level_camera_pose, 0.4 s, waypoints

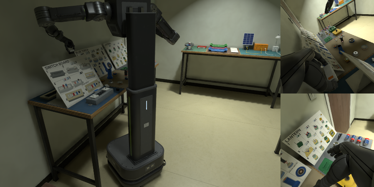R -52 238 1894, -77 61 -16, 7 34 94, 81, tips 13 -10 103, 18 89 104, 3 90 105, -11 90 102, -24 88 86. L -546 265 1464, 23 96 -12, -46 0 -89, 27, tips 12 -12 104, 12 -65 105, 6 -38 52, -9 -35 47, -18 -35 43. Base. Camera 567, 0 40 92, 100 1 0
R487560724423561484507534594081t500500500i500500500m500500500r500500500l500500500 L363566616523596488454500411027t500500500i500500500m500500500r500500500l500500500 B500500500

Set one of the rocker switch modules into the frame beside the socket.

L372556594521596483436500423011t501480496i503520496l501501501
